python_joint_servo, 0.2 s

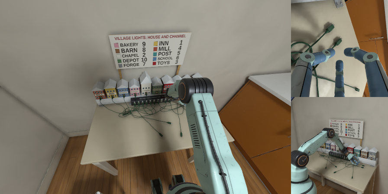R joints 6 52 81 109 -57 9, 563 -268 852, 3 -82 -58, -81 -36 47, 24, tips 0 -20 147, 18 9 147, -17 10 147. Torso joints 253. Base. Camera 54 198 1503, 69 -10 -71, -14 -99 0
arm.servo_j([0.106, 0.906, 1.413, 1.900, -1.004, 0.154])
arm.gripper.move(0.024)
arm.move_thumb(0.000, -0.020, 0.147)
arm.move_index(0.018, 0.009, 0.147)
arm.move_middle(-0.017, 0.010, 0.147)
torso.move(0.253)
base.move(0.000, 0.000, 0.000)

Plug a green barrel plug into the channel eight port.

arm.servo_j([0.118, 0.913, 1.402, 1.895, -0.995, 0.147])
